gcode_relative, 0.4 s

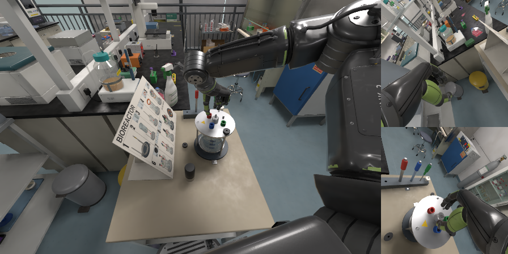R 498 -218 233, -6 -4 -100, 48 -88 0, 38, tips 15 20 125, 23 73 126, 6 73 125, -10 40 66, -22 39 59. L 424 387 425, 0 1 -100, -100 0 0, 32, tips 15 -23 124, 21 -71 125, 4 -70 125, -12 -71 121, -27 -72 109. Base. Head -15 46. Camera 101 -19 582, 67 -18 -72, -26 -97 0

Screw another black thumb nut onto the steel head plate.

T1 G91 G1 X21.2 Y56.4 Z9.4 A-1.0 B2.1 C15.4 S37.9
T2 G91 G1 X0.0 Y0.0 Z0.0 A0.0 B0.0 C0.0 S32.0
